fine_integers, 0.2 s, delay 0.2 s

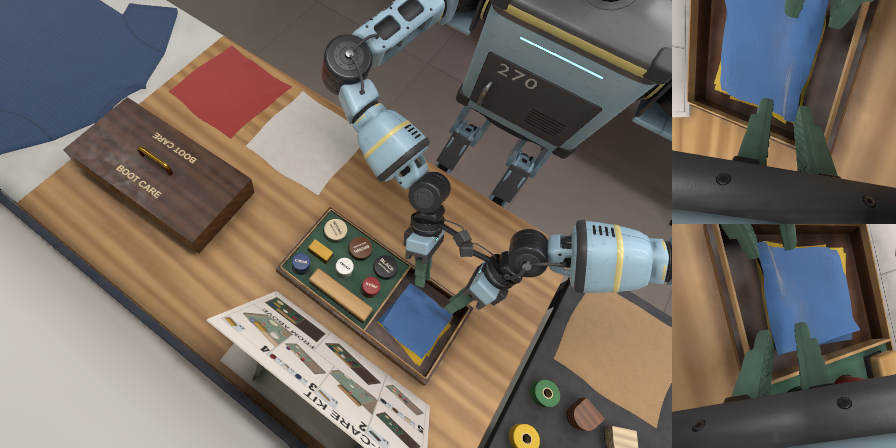R 550 14 71, 47 41 -78, 87 -7 49, 21. L 562 100 71, 46 -22 -86, -87 7 -49, 21. Base. Camera 926 -31 969, -37 -19 -91, -56 82 6
55045,1360,7070,20105,20969,10191,2065,56238,10046,7138,-18733,21344,-7125,2066,0,0,0

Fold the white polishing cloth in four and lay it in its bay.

53931,1207,9957,20987,21405,9474,2365,55003,9858,10100,-19398,21888,-6372,2366,0,0,0
